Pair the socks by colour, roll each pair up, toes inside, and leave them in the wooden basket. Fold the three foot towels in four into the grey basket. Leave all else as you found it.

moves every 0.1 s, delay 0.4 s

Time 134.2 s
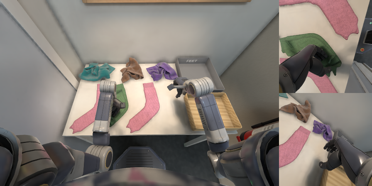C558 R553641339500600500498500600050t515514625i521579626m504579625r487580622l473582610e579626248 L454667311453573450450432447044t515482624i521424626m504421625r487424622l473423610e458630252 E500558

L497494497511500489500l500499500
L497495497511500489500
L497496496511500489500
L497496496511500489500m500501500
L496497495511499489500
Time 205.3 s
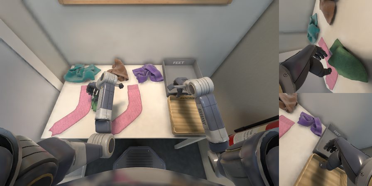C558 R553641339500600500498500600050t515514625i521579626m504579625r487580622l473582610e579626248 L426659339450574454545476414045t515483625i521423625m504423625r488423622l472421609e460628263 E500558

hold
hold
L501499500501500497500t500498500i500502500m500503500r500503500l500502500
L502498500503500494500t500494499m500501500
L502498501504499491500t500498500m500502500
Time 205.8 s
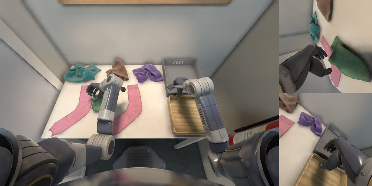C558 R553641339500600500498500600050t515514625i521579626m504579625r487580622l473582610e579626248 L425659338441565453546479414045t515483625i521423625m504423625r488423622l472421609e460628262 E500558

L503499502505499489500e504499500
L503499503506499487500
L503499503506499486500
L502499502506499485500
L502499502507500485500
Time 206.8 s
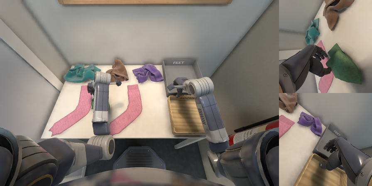C558 R553641339500600500498500600050t515514625i521579626m504579625r487580622l473582610e579626248 L429659340469588464540478411040t515481625i521425625m504426625r488425622l472423609e460628261 E500558

L499501499506499486500
L499503499505499489500
L499507499504500493500
L499513499
L499517499
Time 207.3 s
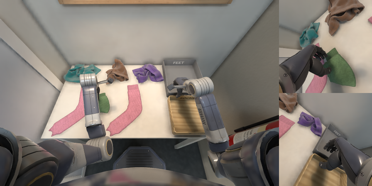C558 R553641339500600500498500600050t515514625i521579626m504579625r487580622l473582610e579626248 L430660341496597475536478409040t515481625i521425625m504426625r488425622l472423609e458629259 E500558

L500516499
L500513499
L500507499
hold
hold
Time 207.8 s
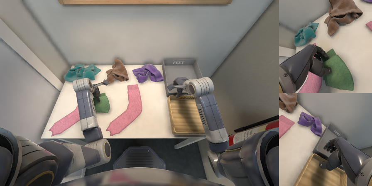C558 R553641339500600500498500600050t515514625i521579626m504579625r487580622l473582610e580626248 L430665342507598481534479408040t515481625i521425625m504426625r488425622l472423609e456630256 E500558

hold
Lt500496500i500504500m500504500r500505500l501505500
Lt500495500i500505500l501506500
Lt500495500i500505500m500504500r500505500l500505500
Lt500495500i500505500m500504500r500505500l500505500
Lt500495500i500505500m500504500r500505500l500505500
Lt500495500i500505500m500504500r500505500l500505500
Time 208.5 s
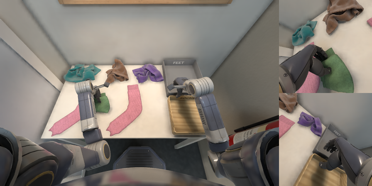C558 R553641339500600500498500600050t515514625i521579626m504579625r487580622l473582610e580626248 L430669342507598481534479408038t515480625i521426625m504427625r488427622l472424609e456630255 E500558

Lt500494500i500505500m500504500r500505500l500505500
Lt500494500i500505500m500504501r500505500l500505500
Lt500494500i500506500m500504501r500506500l500505500
Lt500493500i500506500m500505500r500506500l500505500
Lt500493499i500506499m500506499r500506500l500505500
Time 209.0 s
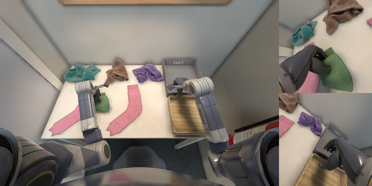C558 R553641339500600500498500600050t515514625i521579626m504579625r487580622l473582610e579626248 L430669342507598481534479408024t515473625i521435625m504433625r488435622l472433609e456630255 E500558

Lt500492499i500507499m500506499r500506500l500505500
Lt500492499i500506500m500505500r500506499l500505500
Lt500497499i500506500m500505500r500506499l500505500
Li500508499m500506500r500506499l500505500
Li500509498m500506500l501505500
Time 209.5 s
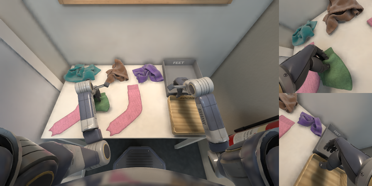C558 R553641339500600500498500600050t515514625i521579626m504579625r487580622l473582610e579626248 L430669342507598481534479408010t515467625i521442626m504440625r488444622l472441609e456630255 E500558

Lm500507499
Lt500492498i499504499m500502499
Lt501487497i499505498m501502498r500501500
Lt501482495i499508497m501503498
Lt502480495i499508497
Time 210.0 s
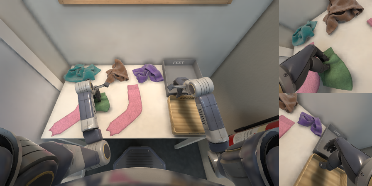C558 R553641339500600500498500600050t515514625i521579626m504579625r487580622l473582610e579626248 L430669342507598481534479408006t515469626i522448626m504447626r488452622l472449609e456630255 E500558

Li499508497m500504498
L500501499
Lt502480494m500505498
L500501498i498509497
L500501498
hold
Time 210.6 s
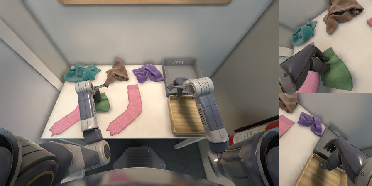C558 R553641339500600500498500600050t515514625i521579626m504579625r487580622l473582610e579626248 L430669342507598481534479408004t515469626i522450625m504448626r487452622l473451609e456630255 E500558

L500501499
hold
L500502499
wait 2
L500501498
hold
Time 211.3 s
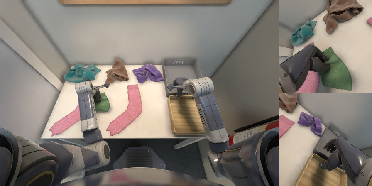C558 R553641339500600500498500600050t515514625i521579626m504579625r487580622l473582610e579626248 L430669342507598481534479408004t515468626i521449626m504448626r487452622l473451609e456630254 E500558

hold
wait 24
L500496499501501500500
L500492498502502500500
L501487495503504501500
L502483494504505501500
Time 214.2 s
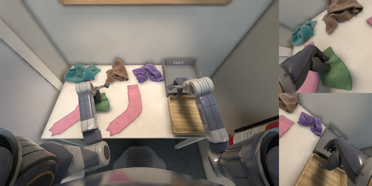C558 R553641339500600500498500600050t515514625i521579626m504579625r487580622l473582610e579626248 L430670341507598481534479408004t515468626i521449626m504448626r487452622l473451609e455630254 E500558

L502482492505507501500
L502481491506509501500
L502481488506510501500
L501482486506512501500
L501484484507513501500
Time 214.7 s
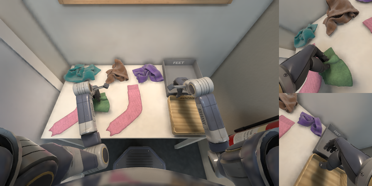C558 R553641339500600500498500600050t515514625i521579626m504579625r487580622l473582610e580626248 L431665340505599484529484406004t515468626i521449626m504448626r487453622l473451609e454631251 E500558

L501486483507513500500
L500487483506513500500
L499489483506513499500
L499491483506513499500
L499492482506513499500
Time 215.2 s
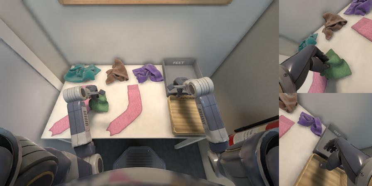C558 R553641339500600500498500600050t515514625i521579626m504579625r487580622l473582610e580626248 L432655334500600496509496401004t515467626i521448626m504448626r487453622l473451609e450632241 E500558

L498493483505512499500
L498494484505511499500
L499496487504509499500
L499498490503506499500e495497490
L499499494
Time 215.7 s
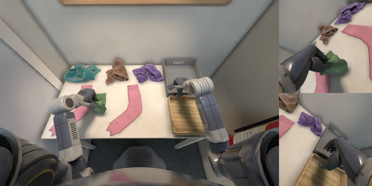C558 R553641339500600500498500600050t515514625i521579626m504579625r487580622l473582610e580626248 L432649325501600508484508402004t516467626i521448626m504448626r488453622l473451609e445631229 E500558

L499499498500501500500
hold
hold
hold
hold
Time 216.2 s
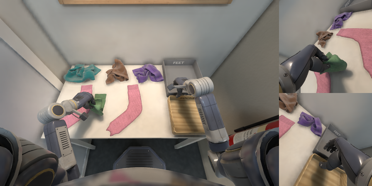C558 R553641339500600500498500600050t515514625i521579626m504579625r487580622l473582610e580626249 L431647320504599514470514406004t516467626i521448626m504448626r488453622l473451609e443629223 E500558

hold
R496499499501497500500
R492500499502493501500 L500499498500501500500
R488500500503490501500 L500498498
R485500500504488501500 L500497498500501500500
R481501500504486502500 L500497498
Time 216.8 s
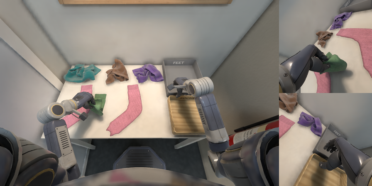C558 R553641339500600500498500600050t515514625i521579626m504579625r487580622l473582610e580626249 L431647320504599513470514406004t516467626i521448626m504448626r488453622l473451609e444629223 E500558

R478501500504485502500 L500496499499501500500
R477502500505484502500 L500496499499502501500
R476502500505484502500 L500497498
R476502500505484502500e507497503 L500497498500501500500
R475503501505484502500e509495506 L500497498
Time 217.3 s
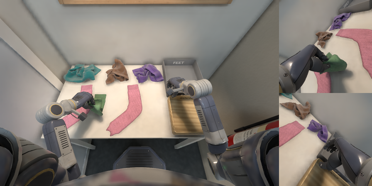C558 R546641340497600506479494597050t515514625i521579626m504579625r487580622l473582610e579627247 L431646319504599513469514406004t516467626i521448626m504448626r488453622l473451609e444629224 E500558

R474503501505484502500 L500496498499501500500
R473503501505484502500 L499496498
R473504501505485504500 L500497498500502500500
R473505502504486506500 L500497498500502500500
R471506501504486507500 L500496498499501500500
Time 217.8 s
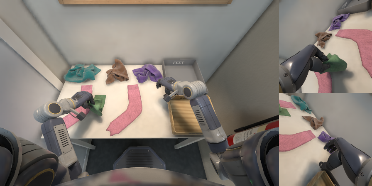C558 R531643341490599513448484584050t515514625i521579626m504579625r487580622l473582610e581626248 L431645319504599512466512407004t516467626i521448626m504448626r488453622l473451609e445630226 E500558

R470507502505486507500 L499496498499501501500
R470509502505486508500 L500497498
R468511502505486508500 L500497498500501500500
R467512503505486508500 L500496498
R466513503505486508500 L500496498499501500500
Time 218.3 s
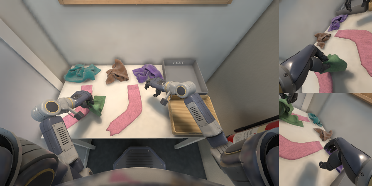C558 R517645342479596517430473566050t515514625i521579626m504579625r487580622l473582610e584624253 L431643318504599510464511407004t516467626i521448626m504448626r488453622l473451609e446631229 E500558

R465514503505486508500 L500497499499502500500
R464515503505486508500 L500497498
R465514503505487507500 L500497498500501500500
R467513503504488507500 L500497498499501501500
R473511502503491506500
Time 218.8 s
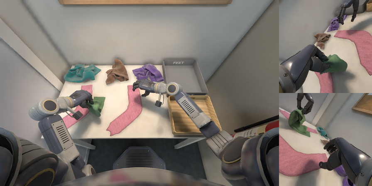C558 R496653344459590516420456540050t515514625i521579626m504579625r487580622l473582610e582622262 L431641318504600509462510408004t516467626i521448626m504448626r488453622l473451609e447631232 E500558

R481508501503494504500 L500498498500501500500
R490503500502496502500
hold
hold
hold
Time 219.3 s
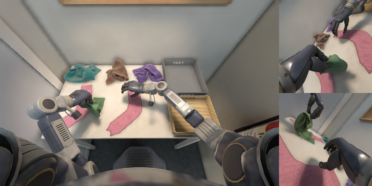C558 R478660346445583512420444519050t515514625i521579626m504579625r487580622l473582610e572621275 L431640317503600508460509409004t516467626i521448626m504448626r488453622l473451609e449631234 E500558

hold
hold
R501501498
hold
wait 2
L500493501501499500500
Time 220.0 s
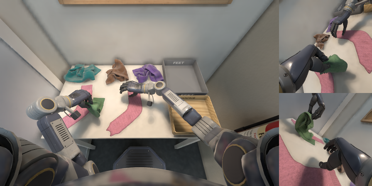C558 R476660346444582511420443517050t515514625i521579626m504579625r487580622l473582610e570621277 L431640317504600508460509409004t516467626i521448626m504448626r488453622l473451609e449631235 E500558

L500487504
L501480506502498499500
L501476508502498499500
L501473511503498499500
L500472513503497499500
L501473514503497499500
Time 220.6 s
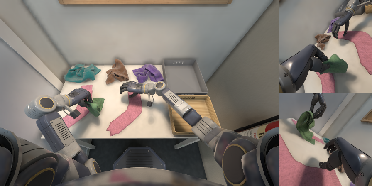C558 R477661346444582511420443517050t515514625i521579626m504579625r487580622l473582610e570621277 L431637318504600509461510409004t516467626i521448626m504448626r488453622l473451609e450632238 E500558

L501474515503498499500
L501476516504498499500
L502477518505497498500
L503478519505497498500
L504479520505497499500e507489523
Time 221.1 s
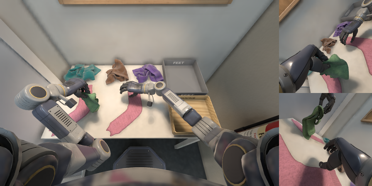C558 R477661346444582511420443517050t515514625i521579626m504579625r487580622l473582610e570621276 L431623325505599515465516407004t516467626i521448626m504448626r488453622l473451609e455630257 E500558

L504480521506497499500
L505481523506497498500
L505483523505498498500
L504485521505498499500
L503488517504498499500
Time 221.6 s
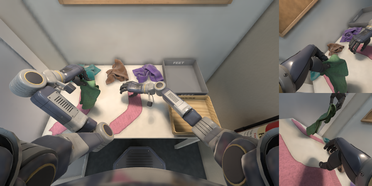C558 R477661346444582511420443517050t515514625i521579626m504579625r487580622l473582610e570621276 L432611336507597523471524407004t516467626i521448626m504448626r488453622l473451609e458624272 E500558

L503491512503498499500
L502496506
L501498501
hold
hold
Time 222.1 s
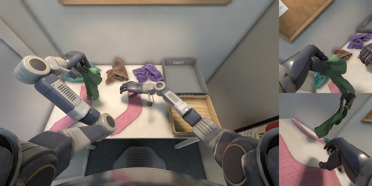C558 R477661346444582511420443517050t515514625i521579626m504579625r487580622l473582610e570621276 L434602348509594532475533409004t516467626i521448626m504448626r488453622l473451609e460620280 E500558

hold
hold
hold
hold
hold
